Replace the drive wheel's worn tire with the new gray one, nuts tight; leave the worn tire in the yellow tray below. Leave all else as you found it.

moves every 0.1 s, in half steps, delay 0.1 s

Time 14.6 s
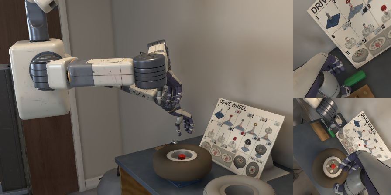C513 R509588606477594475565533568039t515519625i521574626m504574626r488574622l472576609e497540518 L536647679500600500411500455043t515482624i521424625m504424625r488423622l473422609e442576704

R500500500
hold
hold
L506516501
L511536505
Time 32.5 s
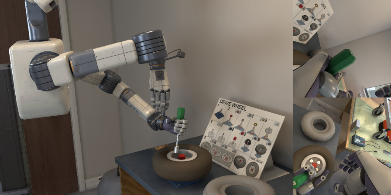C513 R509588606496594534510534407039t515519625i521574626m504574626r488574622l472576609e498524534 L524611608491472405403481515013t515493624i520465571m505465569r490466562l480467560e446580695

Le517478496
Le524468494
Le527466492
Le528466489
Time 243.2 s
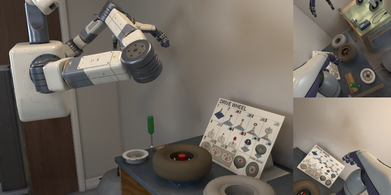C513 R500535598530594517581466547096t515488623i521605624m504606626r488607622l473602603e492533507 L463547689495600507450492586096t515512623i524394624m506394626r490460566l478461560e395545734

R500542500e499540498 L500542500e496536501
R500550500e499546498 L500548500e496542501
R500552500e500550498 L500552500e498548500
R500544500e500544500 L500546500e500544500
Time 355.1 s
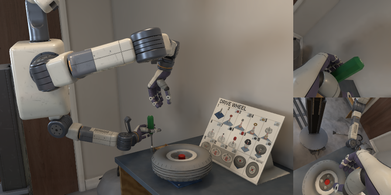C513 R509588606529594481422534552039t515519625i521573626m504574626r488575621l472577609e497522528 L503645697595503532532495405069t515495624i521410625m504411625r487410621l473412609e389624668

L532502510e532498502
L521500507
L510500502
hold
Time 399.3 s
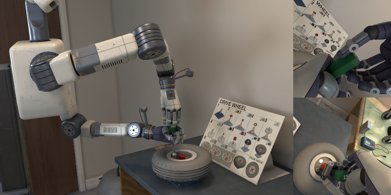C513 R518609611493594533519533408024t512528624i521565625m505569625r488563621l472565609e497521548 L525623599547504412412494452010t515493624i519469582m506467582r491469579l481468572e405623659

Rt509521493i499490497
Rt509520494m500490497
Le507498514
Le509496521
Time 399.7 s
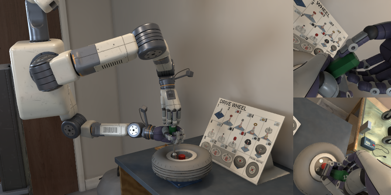C513 R518609611493594533519533408024t514528624i521565625m504569625r488563621l472565609e497521548 L526623599547504412412494452010t515493624i519469582m506467582r491469579l481468572e405623660

Le509496521
Le510494519
hold
Le508494517
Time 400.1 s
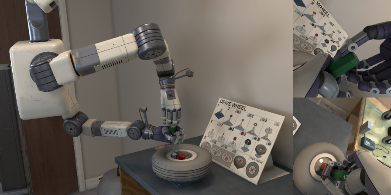C513 R518609611493594533519533408024t515528624i521565625m504569625r488563621l472565609e497521548 L526623599547504412412494452010t515493624i519469582m506467582r491469579l481468572e407622663

Le510494519
Le511494521
Le512494519
Le512492519
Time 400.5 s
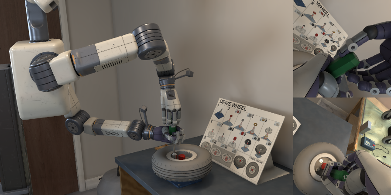C513 R518609611493594533519533408024t515528624i521565625m504569625r488563621l472565609e497521548 L526623599547504412412494452010t515493624i519469582m506467582r491469579l481468572e409621667

Le513490522
Le514490524
Le518488527
L500500500500496500500e518486525
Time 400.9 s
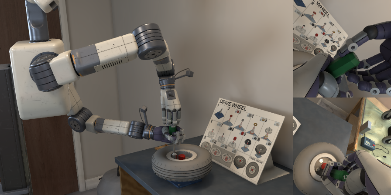C513 R518609611493594533519533408024t515528624i521565625m504569625r488563621l472565609e497521548 L526623599548504412412494452010t515493624i519469582m506467582r491469579l481468572e412619672

L507500506500476500500e502502490
L514498510500454500500e481522437
L515500512500440500500e468530399
L515498514500436500500e476524386
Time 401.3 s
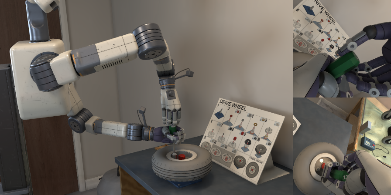C513 R518609611493594533519533408024t515528624i521565625m504569625r488563621l472565609e497521548 L529623601568504427427494432010t515493624i519469582m506467582r491469579l481468572e410622663

L517498515500434500500e498510394
L519494513500438500500e510498395
L513494507500460500500e507496423
Rt505519494
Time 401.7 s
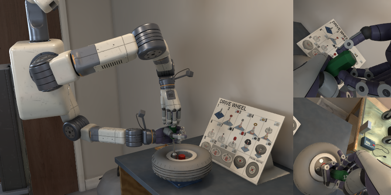C513 R519609611493594533519533408024t515528624i521566625m504569625r488563621l472565609e497521548 L533622605591504458458495409010t515493624i519469582m506467582r491469579l481468572e409623644

hold
hold
hold
L501500496500498502500t505501500i500499494m499501490r500502489l501501491
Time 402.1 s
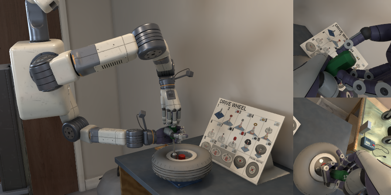C513 R518609611493594533519533408024t515528624i521566625m504569625r488563621l472565609e497521548 L533622606591503459459495409010t515493624i519469582m506467582r491469579l481468572e409623644

Lt505498500
Lt506496499i500499494m500500491r500500491l501500492
Lt505496499i500498495m500497494r500498494l500498495
Rt504520494m500489496 Lt505496499i500498495r499497495l500498496
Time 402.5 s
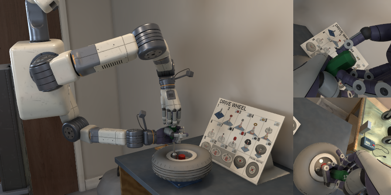C513 R518609611493594533519533408024t515528624i521566625m504569625r488563621l472565609e497521548 L533622605591504460460495409008t522490623i519467574m505467571r491470567l481468561e409623643

Lt505496499i501497496m500496496r499497496l500497496
Lt493505501i501497496m500497496r499497496l500497496
Lt490506501i501497496m500497495r499496496l499497497
Li500497496m500497495l499497497
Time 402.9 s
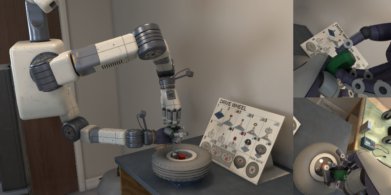C513 R518609611493594533519533408024t515528624i521565625m504569625r488563621l472565609e497521548 L533622605591504459460494409013t519492624i520464570m505465570r490469565l480464556e409623643

Li500497495m501497494r500496496l499497497
Lt499500501r501496496l500498498
hold
Rt505519494i499491497
Rt503510498i499495499m500495499 L497498495500510500500m499497495r500497496l500502501e503500521
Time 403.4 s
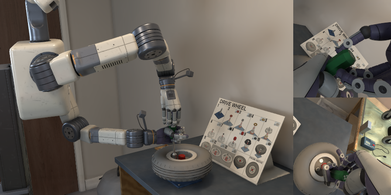C513 R518609611493594533519533408024t514528624i521565625m504569625r488563621l472565609e497521548 L533622605591504459460495409015t515494625i520463569m506464569r491468564l479461554e409623643

Rt500501500i500500501m500499500 L493498488500530500500i501498495m498497495r500497495l500502502e500502556
Rt500498500i500502500m500502500r500502500l500502500 L490500483498546500500t501501499i501498494l500502503e500500579
Rt500496500i500504500m500504500r500505500l500505500 L486500482500554502500t506502499m499498493r500497494l500500501
Rt499493500i500506500m500507500r500511500l500511500 L484500481500556502500t504502499i500499492m500498492r501497494l500499499
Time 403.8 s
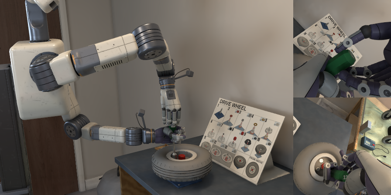C513 R518609611493594533519534408029t515525624i521569625m504571625r488565621l472567609e497521547 L531622601577504437437494423016t517494624i520462570m505464570r490467564l479463556e410623657

Rt500493500i500506500m500504500r500509500 L484500483500556502500t496500500i499499492m500499491r501498493e507486578
Rt500496500i500503500m500501500 L481500485500556500500e515480576
L479500486500556500500e529470582
L476500488500558500500e545456590
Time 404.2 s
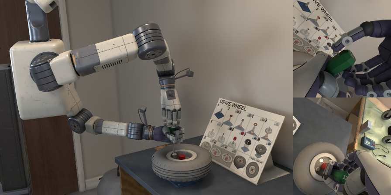C513 R518609611493594533518534408040t515519624i521574625m504575625r488574622l472576609e497521547 L526622597548504412413494452016t513495624i519463569m505464569r491468563l479462555e413619671

L477500492500558502500e558444589
Rl501500500 L483500496500546502500e550448569
L490500499
L494500499500510500500
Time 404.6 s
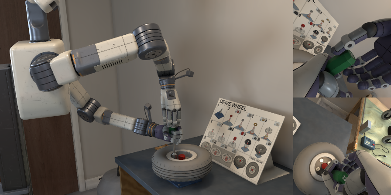C513 R519609611493594533518534408040t515519624i521573625m504574625r488574622l473576609e497521547 L522622596521503402403494478016t513494624i519463569m505464569r491468563l479462555e421611684

hold
hold
hold
hold
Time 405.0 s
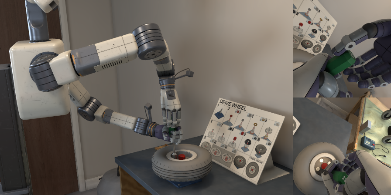C513 R518609611493594533518534408040t515519624i521573625m504574625r488574622l473576609e497521547 L522622596520503402402494480016t513494624i519463569m505464569r491468563l479462555e421611684

L492500498500518500500
L485500496500536500500e546454537
L482500499500544500500e556444537
L481500501500544502500e554450524
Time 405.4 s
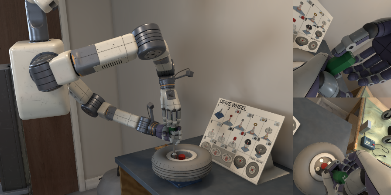C513 R518609611493594533518534408040t515519624i521573625m504574625r488574622l473576609e497521547 L519622596503503400400495497016t513494624i519463569m505464569r491468563l479462555e428604689

L481500501500546502500e551456511
L481500501500544500500e548462500
Rt500501500 L487500503500532500500e532476496
hold
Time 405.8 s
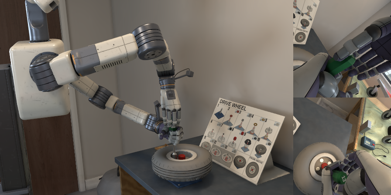C513 R518609611493594533518534408040t515519624i521573625m504574625r488574622l473576609e497521547 L515622596477503403403494523016t513494624i520462569m505464569r491468563l479462555e435598690

hold
hold
hold
Ri500495500m500495500r500495500l500494500
R500500500500502498500
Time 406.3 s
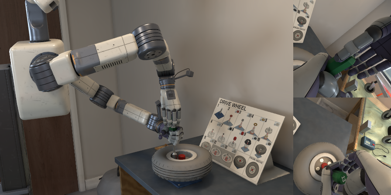C513 R518609611493594533518534408038t515519624i521572625m504573625r488573622l473575609e497521547 L514622596476503403403494524016t513494624i520462569m505464569r491468563l479462555e436597690

Rt500501500i500495500m500495500r500495500l500495500
Rt500501500i500495500m500495500r500495500l500496500
Rt500506499i500498499m501499499r500495500l500496500
Rt502521495i500492497m501496498
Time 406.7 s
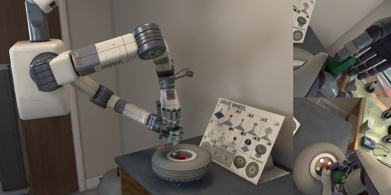C513 R518609611494594533518534408031t515520624i521566625m504567625r488566622l473568609e497521547 L514622596476503403403494524016t513494624i520462569m505464569r491468563l479462555e436597690

Rt503536488i499485495m501493497l500498500
Rt505544481i499479492m500490496 Lt502499500i500503504m500500508r500500509l501501507
Rt505541481 Li500502505m500498511r500499511
Rt506542480i500476491m500485495r500497500l500497500 Li500502505m501497512r500498512l501501506
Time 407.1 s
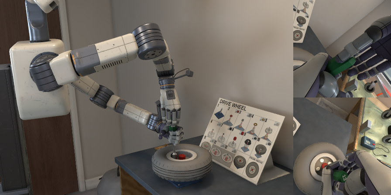C513 R518609611494594533518533407026t513526623i520566624m504568625r488564621l472566609e497521548 L514622596475503403403494525015t515494624i520464574m505464576r491468571l480464560e436597690

Rt507540482 Li500502505m500499509r500499509l501501505
Rt507537485i499477492m501485495 Li500503503m500504503r500503504l501502504
Rt508531488i496485494m501487496 Li500503503m500506501r500505502l501502504
Rt507524492i496489496m501489497 Li500503504m500504499r500503499l501502504
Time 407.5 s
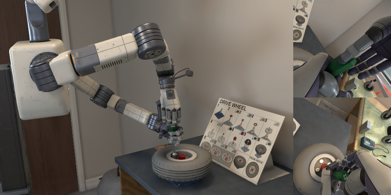C513 R519609611494594532518533407023t512528623i524563624m503569625r488562621l472564609e497520548 L514622596474503403404494526011t515493624i519467579m505466584r491470579l481466566e436597690

Rt507519494i496490497m501490497 Li500502504m500501499r500500499l501502504
Rt508516496i497492498m502491498 Ll501501504
Rt508514497i497493498 Li500500501l501501503
Rt508512497
Ri498494498m501490497
Rt509514496i498493498
Rt509522494i498490497m501489496
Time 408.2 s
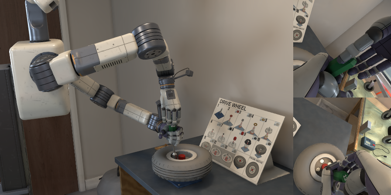C513 R519609611494594533519533408025t512525624i522563624m503568626r488562621l472563609e497520548 L514622596474503403403494525010t515493624i519469583m505467583r491470579l482468571e436597690

R498502501501502502500t510526492i498488496m501488496 L500500498e511484507
Rt510527491i498487496m501488495 Le522470512
R500502502 Le527460515
Rt510525492i498488496 L500500500e526460513
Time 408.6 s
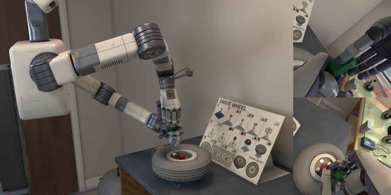C513 R519609611494594533518533407025t513526624i522563625m503568625r488562621l472563609e497521548 L514622596475503403403494525010t515493624i519469583m505467583r491470579l482468571e440592692

Le527460509
Rt510522494i498490497m501489496 Le527460507
Rt510520494 Le528460503
Rt510518495i497492497m501490496 Le529460501
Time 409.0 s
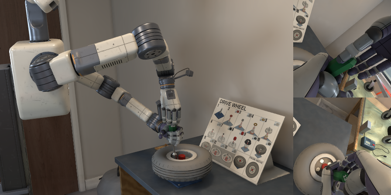C513 R519609611494594533518533407025t513525624i522563625m503568625r488562621l472563609e497521548 L514622596474503403403494525010t515493624i519469583m505467583r491470579l482468571e445584693

Rt510517495 Le530458497
Rt509516496i498493498 Le530456495
Rt500513496i499493498m501490497 Le532456490
Rt498518494i500491497m501489496 Lt506501500e533454486
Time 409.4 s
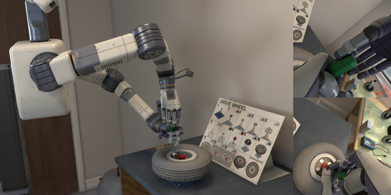C513 R519609611494594533518533407019t522530623i520561624m504566624r488562621l472563609e497521548 L514622596475503403403494525010t515493624i519469583m505467583r491470579l482468571e451576692

Rt497519494 Lt508501500e534454480
Rt497520494i500489497m501487496r500498500l500498500 L508500502500488500500t507501500e516472494
Ri499490497 L521504505500464500500t507500500e476520521
Rt495517495i499492498m501488496 L527506509500446500500t507500500e441568538
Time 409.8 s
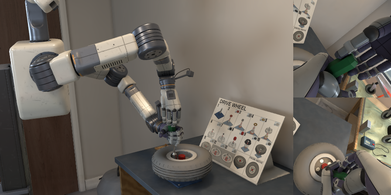C513 R519609611494594533518534407018t522530624i521559624m504566625r488560621l472562609e497521548 L517622596485503401401494514012t524495624i519469583m505467583r491470579l482468571e453572692

Rt494512496i499495498m501492497 L522504510500446500500
Rt493508498i500498500m501493498 L517502506500452500500t501500500
Rt494505499i499500500m500494499 L517500504500458500500t496499500e420600490
Rt494503499i500501500m500495499 L518500503500460500500t492499500e438580478
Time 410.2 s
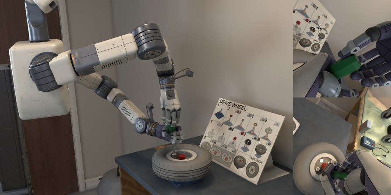C513 R518609611494594533518533407020t518528624i520560624m505567625r488560621l472562609e497521548 L521623598520504402402494480013t527496624i519469583m505467583r491470579l482468571e437592695

Rt495502499i500502500 L518500503500460500500t489498500e463554474
Rt496501500m500495499 L517500504500456500500t491498500e484536473
Rt497503500 L519500507500446500500e495530462
Rt497507498i500498500m500491497r500499500 L523502508500438500500t501499500m501499499e500536444
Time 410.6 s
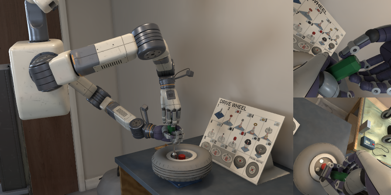C513 R519609611494594533518533407022t517527625i520562624m504567626r488560622l472562609e497521547 L525623600549504413413494451011t516494624i519469583m505467583r491470579l482468571e431601690

Rm500493498 L524502510500434500500t507500500e500542428
Rt496505498i500499500m500494498 L522500512500432500500t508500500e502542414
L524494512500430498500t507500500e507538401
Rm500493498 L524490510500436498500t507500500m499501500e511528400
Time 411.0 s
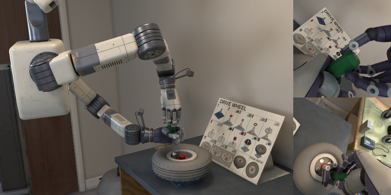C513 R519609611494594533518534407022t516527624i521560624m504567625r488559622l472562609e497521548 L531623604583504444444494417012t524495624i519469583m506466582r491470579l482468571e431609675

Rt496507498m500492498r500499500 L515492506500460500500e509514432
Rt496509498i500498500 L510494502500482500500t501500500
Rt496510497i500498499m500491497r500498499 L506494500t497499500
Rm500492497 Lt493499500
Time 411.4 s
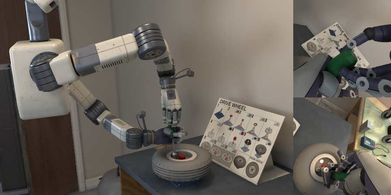C513 R519609611494594533518534407021t516527624i521560624m504567625r488559622l472562609e497521548 L532623606591504460460494409013t527495624i519469583m505467582r491470579l482468571e432611667

Rt496507498i500499500m500493498 Lt492502501i500499498m500499499l500500499
Rr500499500 Lt489497501i500499494m500501491r500502489l500501492
Rt496510497i500498499m501490497 Lt492497500i500499494m500501491
Ri500498499m501491497 Lt497496500i500499494m500500492r500500491l500500493
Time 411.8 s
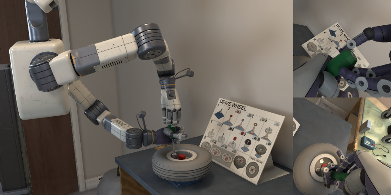C513 R519609611494594533518534407021t516527624i521560624m504567625r487559622l472562609e497521548 L532623606591504460460494409012t516495624i520468578m505467575r491472571l481469564e432611666

Rt495509498i500499500m500493498 Lt505499500i500498495m500498494r500498494l500498495
Ri500499500m500490497 Lt507500500i500498495m500497495r499497496l500498496
Rt495510497i500498499 Lt507500500i500497496m500497496r499497496l500497496
Rt495509497i500499499m500493498 Lt506500500i500497496m500496496r499496496l499497496
